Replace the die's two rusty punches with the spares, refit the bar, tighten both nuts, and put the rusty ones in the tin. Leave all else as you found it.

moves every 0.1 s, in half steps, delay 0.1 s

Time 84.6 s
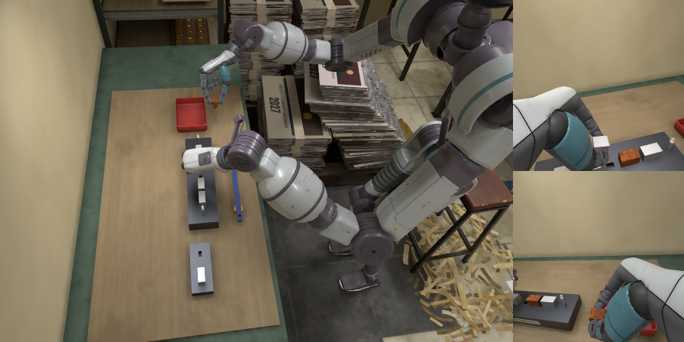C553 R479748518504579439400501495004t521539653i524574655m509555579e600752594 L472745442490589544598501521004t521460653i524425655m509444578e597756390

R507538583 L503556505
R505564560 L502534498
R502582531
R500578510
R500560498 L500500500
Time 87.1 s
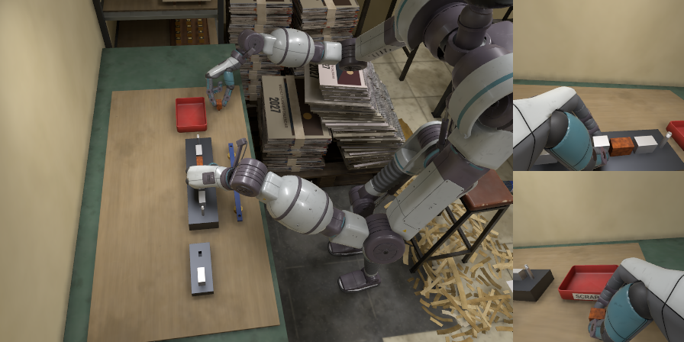C553 R481771536502579438400500496004t522539653i524574655m509555579e615755598 L472760445484577562597501524004t522459653i524425655m509444578e610765394

hold
hold
L500500502
hold
L500500502
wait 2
R500502500498500500500t502511498i502490497m500501500 L500504500
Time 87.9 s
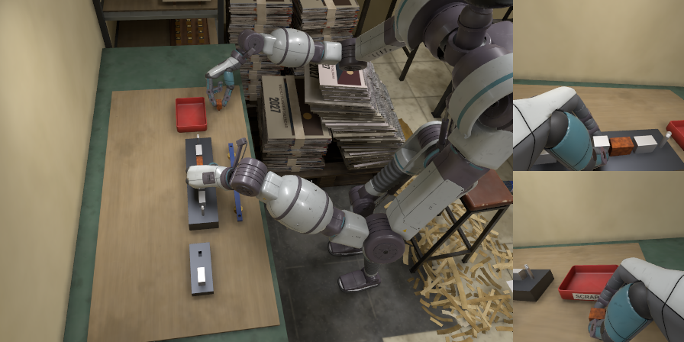C553 R481771536502579438400500496004t522539653i524574655m509555579e614755598 L472760445484577562597501524004t522459653i524425655m509444578e610765394

Rt500502499i500497499m500501500 L500508500
Rt500499500i500501500m500499500 L500512500
R500500500502500500500m500499500 L500510500t502487497i502513496
R500488500t500499500i500501500 L500508500498500498500t501496499i501504499
R500472500 Lt500501500i500499500
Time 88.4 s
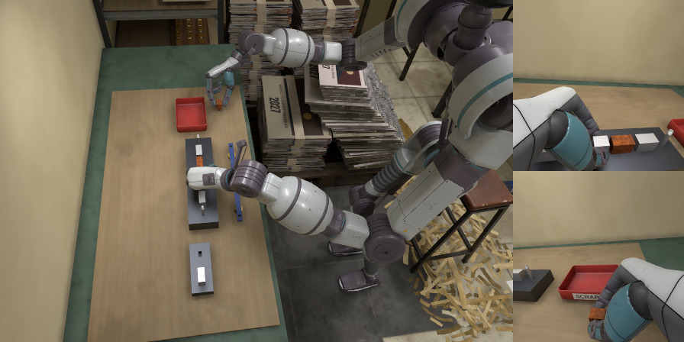C553 R482772536502579438400500496007t522538653i524576655m509555579e615755598 L472762445485577562597501524004t522459653i524425655m509444578e611765394

R500444500t500496500i499503500
R500426492t500494500i499507500m500501504 L500498500502500500500
R495428462t500496500m500499505 L500486500t501501500i500499500
R489446429t500499500m500499510 L498472498t500503500i499497500
R486472404500498498500m500501506 L499450484t500507499i499493499m500502503
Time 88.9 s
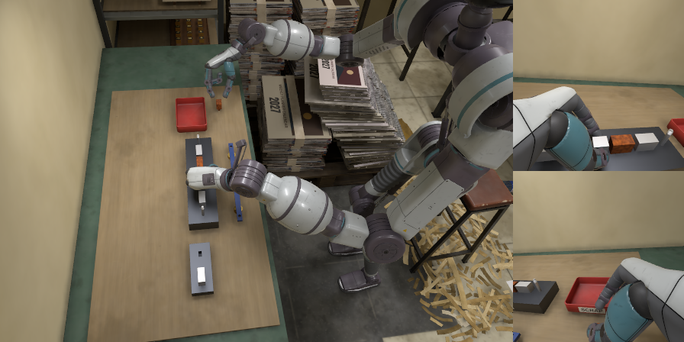C553 R481758533502579439400499497015t521532653i523582655m509555582e610752600 L472761445485577562597500524008t522462653i524423655m509444578e610765394

R483490395m500501505 L501438462t500505500m500501505
R486500392m500500503 L505454428t500503500i500497500m500501510
R486500390m500500503 L508484402m500500510
R486500390m500500503e459524427 L511500386m500500508
R484500391500500500500m500500503 L510500384498500500500m500500504
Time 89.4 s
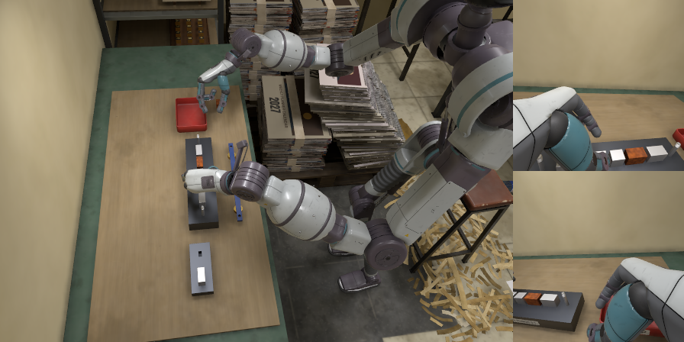C553 R477755507503579439400501496015t522533653i523583655m509554590e598756587 L473751432485578561597500524016t522467653i523416655m509446588e609762386

R486502392 L509500386m500500503
R485502393 L509498388
R485504393498498500500 L511500386500502498500
R483502393 L511500386
R484502399500500498500 L509500386
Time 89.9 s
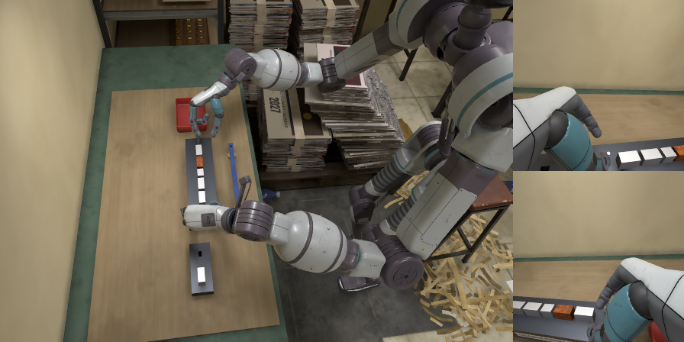C553 R473755479504579438400501495015t522533653i523582655m509554593e587760567 L476751402486578561597500523015t522467653i523417655m509446593e614757370

R486500410 L509500386498500500500
R492500435500500500500 L509500386
R497500461 L510500390
R497500485 L511508400
L507516418498500500500
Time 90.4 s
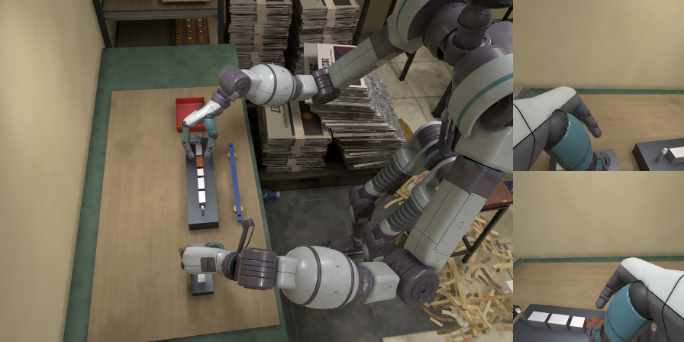C553 R471755459505579439400502494015t522533653i523583655m509554593e581760553 L478751372487578561597500522015t522467653i523417655m509446593e618750357

L503526450
L501528482
L500520500
hold
hold
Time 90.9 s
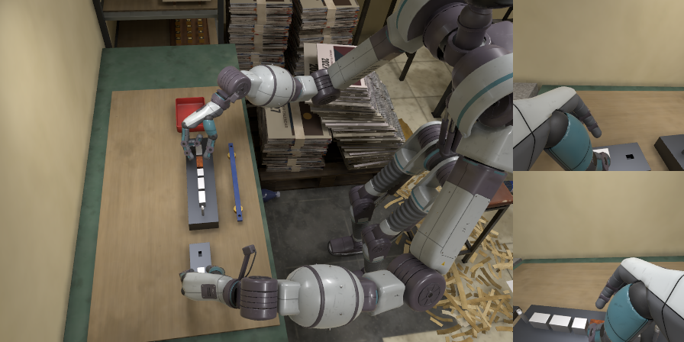C553 R470755458505579438400502494015t522533653i523583655m509554593e580760552 L479756361487579560598499522015t522467653i523417655m509446593e620749354

hold
hold
hold
R500508500 L502510502
R502520500i500498500 L502520502t500498500i500503500
R502536500t500504500i501495500 L502536502t500495500i501506500
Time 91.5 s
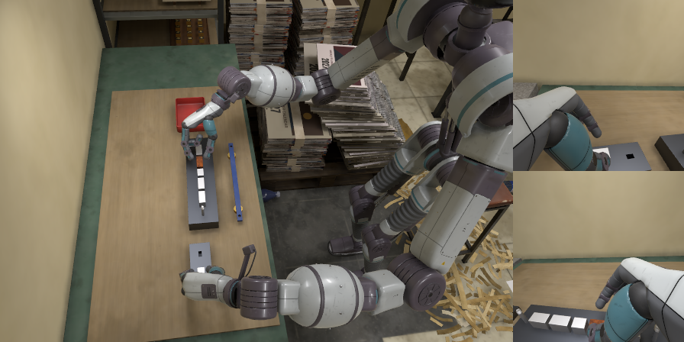C553 R470756458505579438400502494015t522533653i523583655m509554593e581760552 L480758361487579560598500522015t522467653i523417655m509446593e620749354

R500542500 L500544502i501506500
R500538500i501495500 L500542502t500496500i501506500
R500526500t500503500i500495500 L500528502t499496500i500506500
R500512500t500503500i500495500 L500512500i500506500
Ri500495500 Lt500497499i500504498
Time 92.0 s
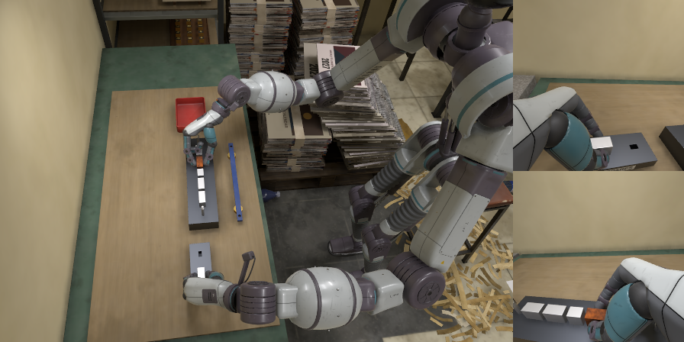C553 R470765458505579438400502494007t522537653i524576655m509554593e584763552 L479766361487579560598500522006t521462654i524425656m509446593e621751357

Ri501496499 Lt501491497i502510496m500500497
Rt501508498i502490497m500500497 Lt502484495i503516494m500501496
Rt501515496i503484494m500499496 Lt502484495i503517494
Rt501516495i502484494 Lt502484495i503517494m500500496
Rt501517495i503483494m500500496 Lm500500496
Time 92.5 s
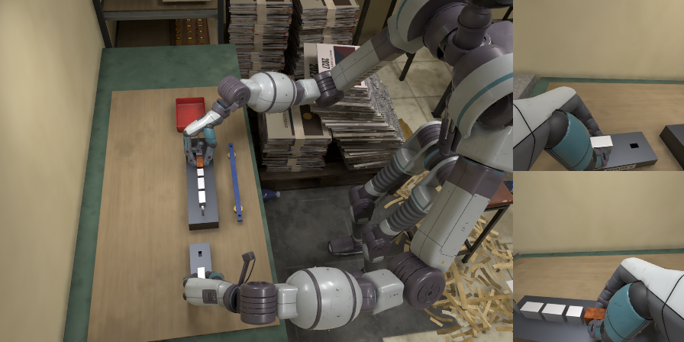C553 R470765458505579438400502494004t522539653i524573655m509554590e584763552 L480767361487579560598500522004t522460653i524426655m509447589e621751357

Rm500500496 Lm500500496
Rm500500496 Lm500500496
Rm500500496 L500498498
Lm500500496
Rm500500496
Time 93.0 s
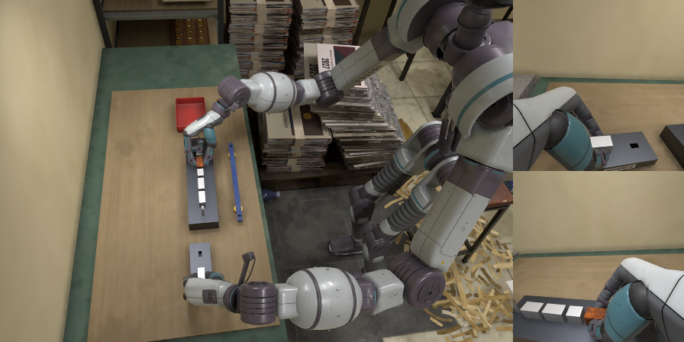C553 R471765458505579438400502495004t522539653i525574655m509554584e584763552 L480767361487579560598499522004t522460653i525426655m509446583e621751357

Lm500499497
Rm500501497
R500494500 L500492500
R500482500 L500482500i502517494m500498498
R500464500t502517495m500501498 L500466500
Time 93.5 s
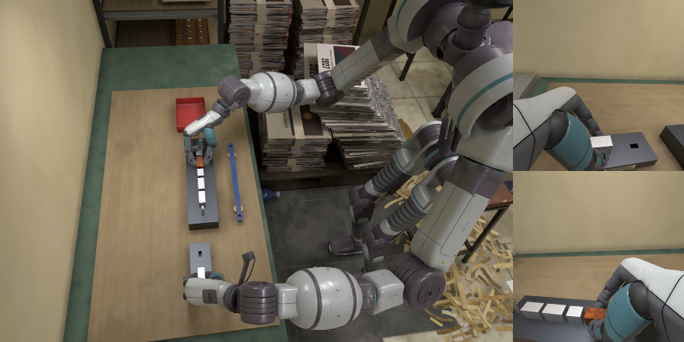C553 R471764458505579439400502495004t522539653i525573655m509555580e584763552 L480766361487579560597499522004t522460653i525426655m509445580e621751356

R502448500 L500450500e489490496
R505440517 L499430504
R510436543 L498412510
R517450574 L496414534
R523472596500500500500 L493438570498502500500
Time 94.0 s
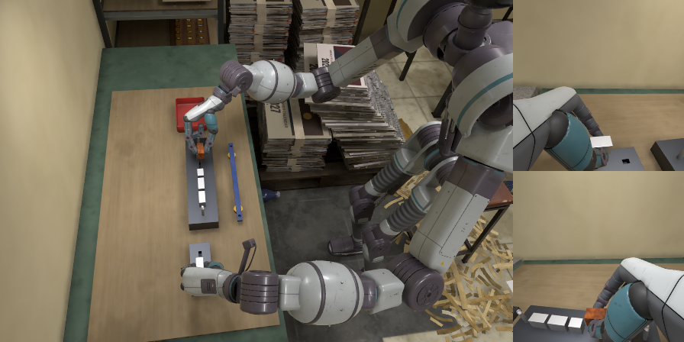C553 R472750463504579439400502495005t521539653i525573655m509556578e581760555 L479749362486579560597500522005t521460652i524426655m509444578e619748354

R524496608 L491470600496502499500
R524500612 L489486612494500499500
R524498612 L489494612494500499500
R524498610t504517495 L490500610
R526500609 L490500610496502499500
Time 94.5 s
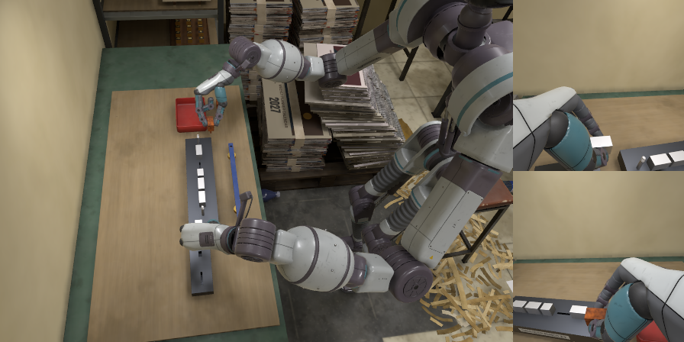C553 R478749491504579439400501495005t521539653i525573655m509556578e590758575 L477743388487582556598500522005t521460652i524426655m509444578e614750360

R524500608 L489496612494502499500
R523516604 L489496614494500499500
R520542591 L491500612496500499500
R514568564 L491500612496500499500
R507584530 L490498610494500499500
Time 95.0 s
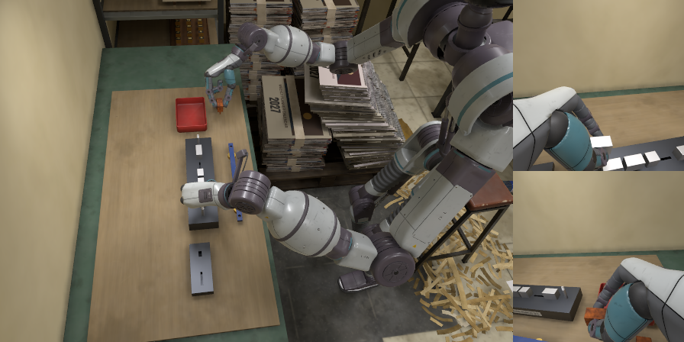C553 R484754517505579438400502495005t522539653i525573655m509556578e604755592 L474743417488584553598500522005t521460652i524426655m509444578e606753372

R501578506 L488496610494500501500
R498558500 L490500610494502501500
R500530500 L490504610494502499500
L490504610494500499500
L493524590e480504541
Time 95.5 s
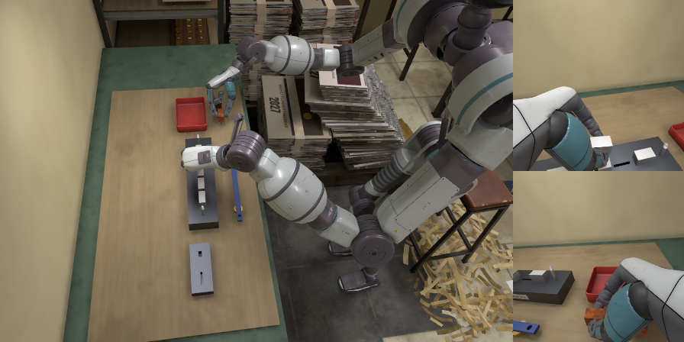C553 R484769519505579438400502495005t522539653i525573655m509556578e611758592 L471744446489587548598501521005t521460652i524426655m509444578e598755387

L498554557e505512517
R500500498 L500566520500500500500e520516504
L501552504
L500528498
L502512500t503484495
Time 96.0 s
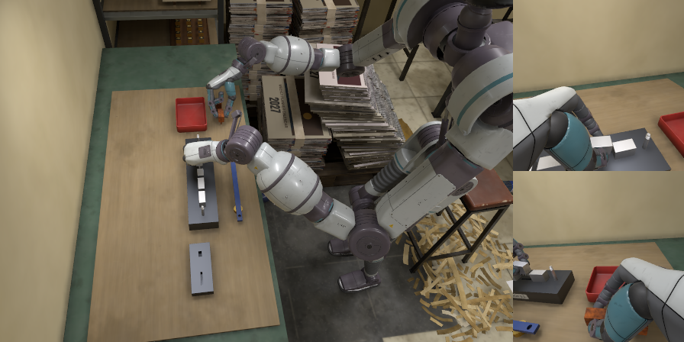C553 R484769519505579439400502495005t522539653i525573655m509556578e611758592 L470756456489588547598500522005t521460652i524426655m509444578e598758393

hold
hold
Rt504517495i501483494
hold
hold
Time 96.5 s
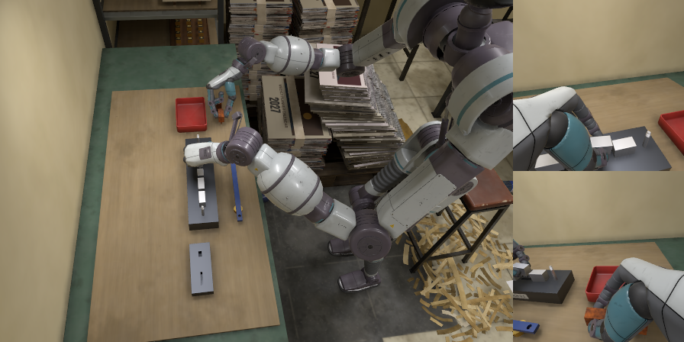C553 R484769519505579439400502495005t523539653i524573655m509556578e611758592 L470756456489587547598501522005t522460652i524426655m509444578e598758393

R500502500500502498500 L500504500498496500500
R500508500499504496500 L500508500496492499500
R498510500498504498500 L502510500
R500508500500502500500 L500506500
R500504500 L500504502502500502500
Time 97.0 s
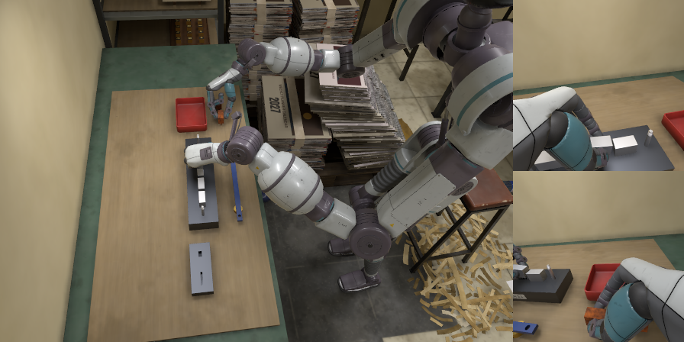C553 R484771519505578438400504497005t523539653i524573655m509556578e612759591 L470758456488588545597500525005t522460652i524426655m509444578e599759394

R500504500 L499502504506500501500
L500504500512500502500
L501504494516500503500
L502506490518500503500
L501506492518500503500
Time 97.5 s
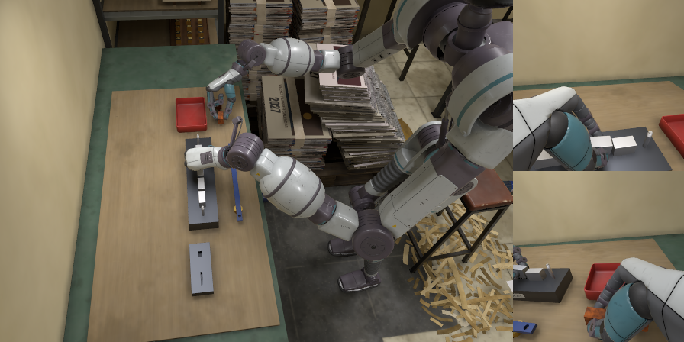C553 R484772519505578438400503497005t523539653i524573655m509556578e612759591 L470759456486584553597500525005t522460652i524426655m509444578e602761394

L501504494512500502500
hold
hold
hold
Lt504484495
Rt501513496i502488496
